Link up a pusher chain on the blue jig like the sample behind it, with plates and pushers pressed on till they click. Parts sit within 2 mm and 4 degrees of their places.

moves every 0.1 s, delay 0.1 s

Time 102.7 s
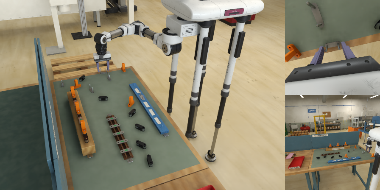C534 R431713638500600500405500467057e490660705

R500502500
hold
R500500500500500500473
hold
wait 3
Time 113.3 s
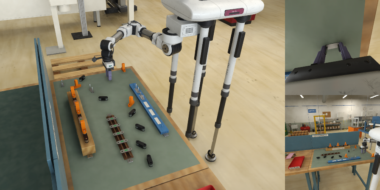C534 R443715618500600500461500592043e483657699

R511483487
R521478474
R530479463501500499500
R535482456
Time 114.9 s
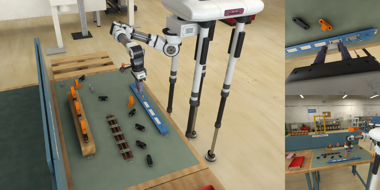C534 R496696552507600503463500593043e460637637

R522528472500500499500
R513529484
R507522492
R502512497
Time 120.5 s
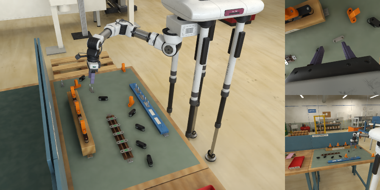C534 R416694579482598494468500595058e463644664

R442506524499501504500
R442507522499501504500
R443508522499501504500
R446510522499501503500
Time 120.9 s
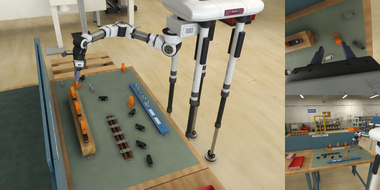C534 R391697589477597492469500595058e462648662

R450511520
R459510516499500502500
R471508510
R483504506500500502500
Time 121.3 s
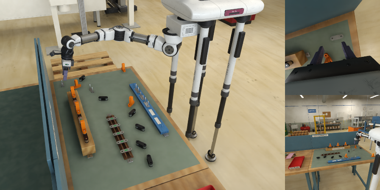C534 R374701597476597492469501595058e459652656

R493501501
hold
R500500499
hold
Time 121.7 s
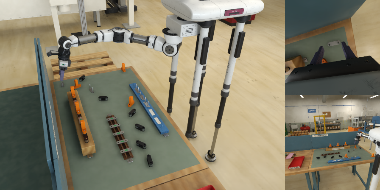C534 R369702599474596492469500595058e459653654

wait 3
R499507500
R499515501500499500500
R499522502
R499523502500499500500
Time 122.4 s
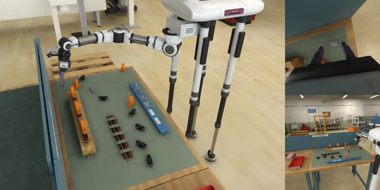C534 R369706599474596491469500595058e459656655

R500520501
R500514500
R500507500
hold
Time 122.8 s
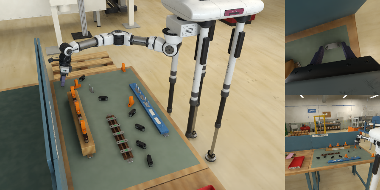C534 R369713599474596491468500595058e458659655

hold
R500500500500500500472
hold
hold
hold
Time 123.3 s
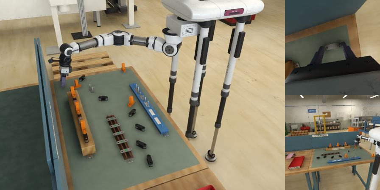C534 R369714599474596491468500595054e458659655

hold
hold
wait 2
R504489498
R509477495
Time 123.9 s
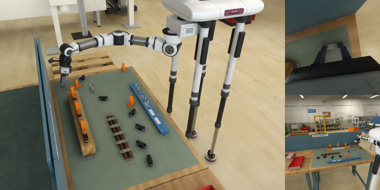C534 R370713599474596491468500595043e459658655

R521464489
R533461483
R543465478e505481512
R549474475500499499500
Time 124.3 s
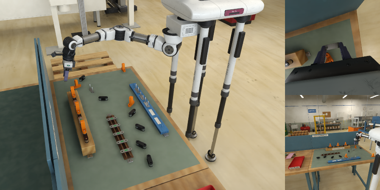C534 R382698592473596491468500595043e461650660

R553484472500499498500
R555491471
R557495471501500498500
R557497471
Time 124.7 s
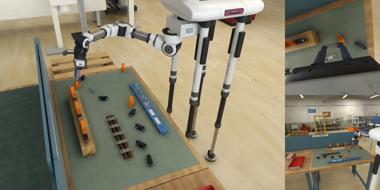C534 R404693580475596492467500595043e463645663

R557497470500499498500
R557498470
R556498471500499498500
R556498470501499498500
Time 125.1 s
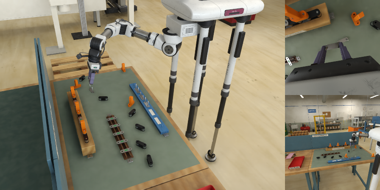C534 R428692568477597492466500594043e463641660

R556497470
R557497471500499499500
R556497472500499498500
R556498471
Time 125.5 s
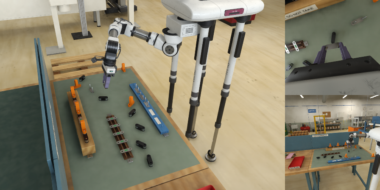C534 R451691556478597492465500594043e462636650

R556498470501499498500
R556498471e499494461
R556497471500499499500
R556498471500499499500
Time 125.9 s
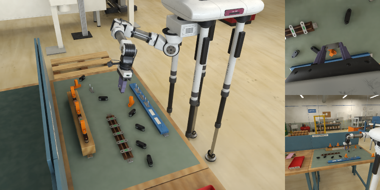C534 R474690543480598493464500593043e461633634

R556499471e502506451
R555502471500499499500e503513449
R554509472500499498500e507511449
R551517474
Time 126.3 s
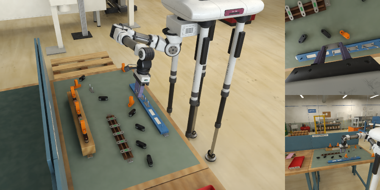C534 R494690532481598493463500593043e462635618

R542528479
R529535485
R517532491
R508524495
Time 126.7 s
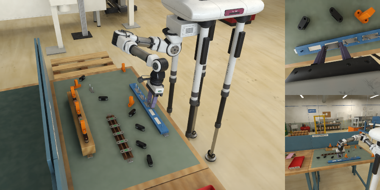C534 R510702524482598493463500593043e466638601

R503513498
hold
hold
hold
hold
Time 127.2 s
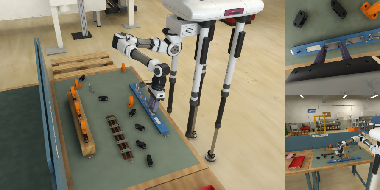C534 R511707523482598493463500593043e467641598

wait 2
R500503501502500501500
R499506501504500501500
R499507500
R500506500
R500503499
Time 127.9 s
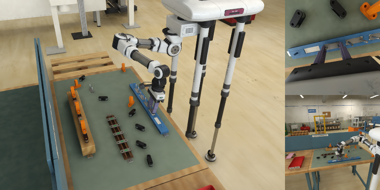C534 R511709523481598496463497593043e467642596

R500501498
R499501498
R499501498
R500501499498500502500
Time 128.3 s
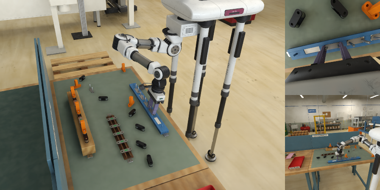C534 R511710523481598496463497593043e467642596

R500501499496500504500
R500501500495500505500
R500501501496500504500
R500501501497500503500
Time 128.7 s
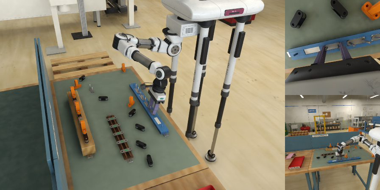C534 R511710523476597491463499593043e468641596

R500500500499500501500
R500500500
hold
hold
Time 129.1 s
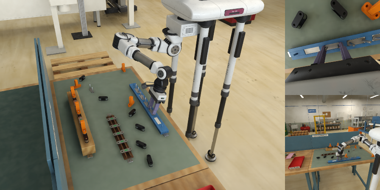C534 R511710523475596490463500593043e468640596

hold
hold
R500500500500500500510
hold
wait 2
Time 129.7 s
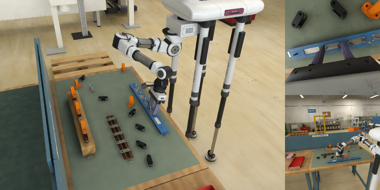C534 R511710523475596490463500593053e468640596

R500494500
R500483500
R496468503
R488456508
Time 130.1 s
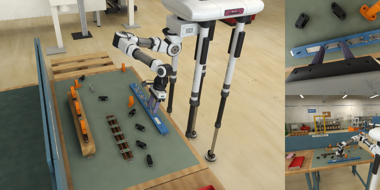C534 R511706523475596490463500593053e468639597

R475459515501499499500
R461475524501498498500
R451492530501498497500e481509553
R447500532502498496500
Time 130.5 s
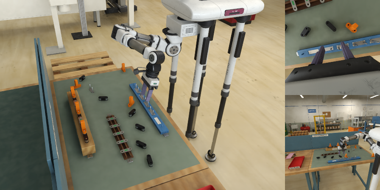C534 R496692533478597490461500592053e463634615

R447504532502497496503
R448505532502497496500
R448506533503497495504
R448507533503497495500
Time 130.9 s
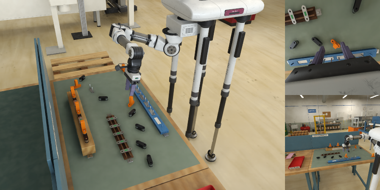C534 R474694546485599493457500591056e459641637

R448508532503497495500
R449508532503497496500
R449509533503496496500
R448509533502496496500
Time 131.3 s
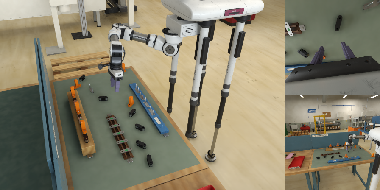C534 R453697560492600496453500588057e459646652

R448509532502497496500e502514520
R448508532503498497500e502513516
R451508531502498497500e502510513
R455508529502498498500
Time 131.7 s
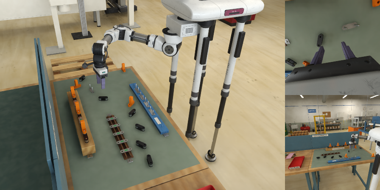C534 R432701574498600498450500586057e460651660

R463506523502498498500
R473505516
R484503509
R493501504
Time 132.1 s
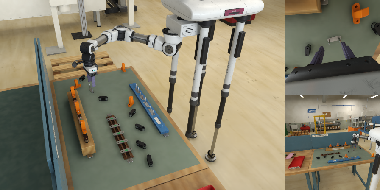C534 R420703581500600500448500586057e461653661

hold
hold
hold
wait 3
R500508500
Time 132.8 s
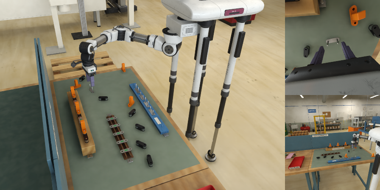C534 R419703582500600500448500586057e461653661

R499516500
R499522500
R499522500
R500519501
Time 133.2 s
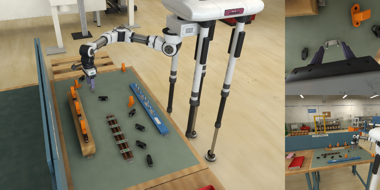C534 R419709582500600500448500586057e460656661

R500514500
R500507500
hold
hold
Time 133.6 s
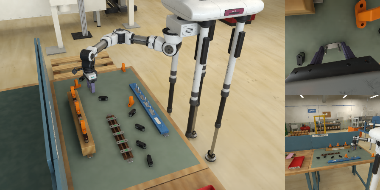C534 R419714582500600500448500586057e460658661

R500500500500500500473
hold
hold
hold
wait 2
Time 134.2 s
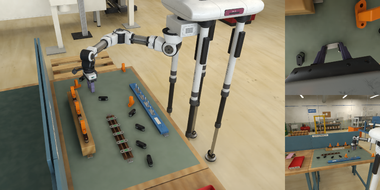C534 R419714582500600500448500586043e460658661

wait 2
R506492495
R514484490
R527478480500501500500
R536478472499502500500
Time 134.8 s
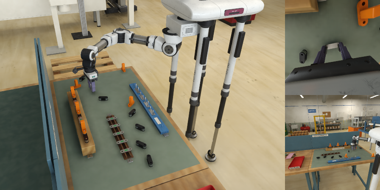C534 R423710579500600500448500586043e460655660

R544482467499502501500
R547486465
R548488464500502501500
R548489464499503500500e496494472
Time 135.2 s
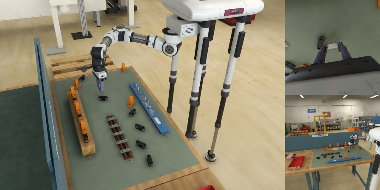C534 R441703565498600499451500587043e459650652

R547489465499503501500e497494471
R547489465499502501500
R547490464499502501500
R548490464499503501500
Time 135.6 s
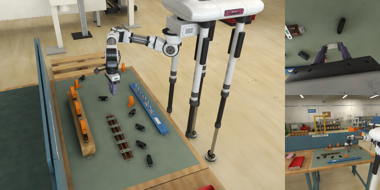C534 R461699550496600498454500589043e458647638

R548492464499503501500
R548493464499503501500
R548496464
R548499464499502501500e510495452
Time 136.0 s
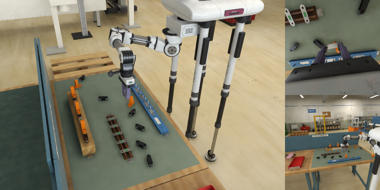C534 R480695535495600498458500591043e460642620

R548502464499503501500e512498452
R548504464e516499450
R548506464500502501500e519500451
R546510466500502501500
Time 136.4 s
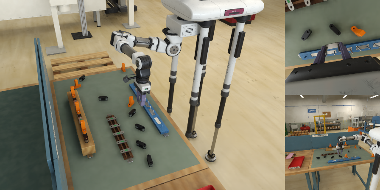C534 R500696519493600497461500592043e466641599

R541517470
R533523476499501500500
R522522483
R513517490
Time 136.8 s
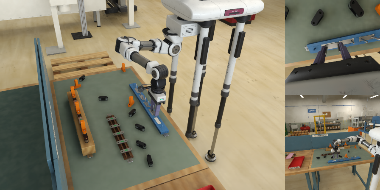C534 R516704507492600497463499593043e474645584

R506509496
hold
R500500500
hold
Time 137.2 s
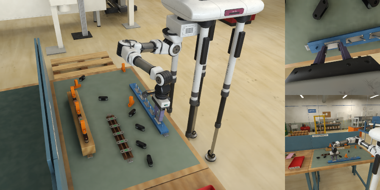C534 R518707505492600497463500593043e474646583

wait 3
R498503500501500502500
R497507500503500503500
R498508500
R500506500
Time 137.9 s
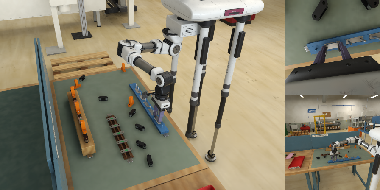C534 R518709506490599499463497593043e475646581

R501504500
R502502499
hold
R502502499500500499500
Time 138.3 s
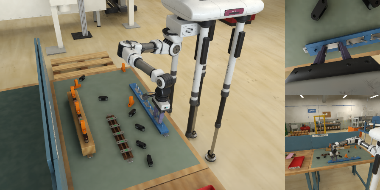C534 R518710505489599500463496593043e476647581

R501501499500500497500
R501501500500500494500
R500502500500500493500
R499502501500500494500
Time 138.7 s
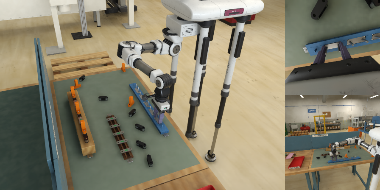C534 R518711505495600499463499593043e474649582

hold
hold
hold
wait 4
R499501500500500499510
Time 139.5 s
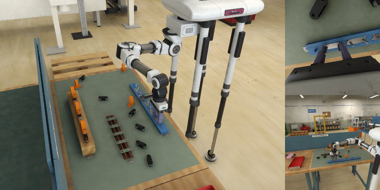C534 R518711505499600499463500593043e473650583

R499501500500500499509
R499501500500500500500
hold
hold
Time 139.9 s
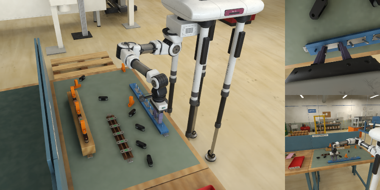C534 R518711505499600500463500593052e473650583

hold
R500494500
R500483500
R497467502500499500500
R493452504500498500500
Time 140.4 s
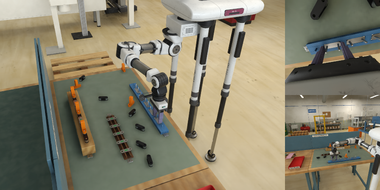C534 R518708505499600500463500593052e473648583

R482456510500492500493
R466477519500482500500
R454503525501474500482
R452520526501470500500
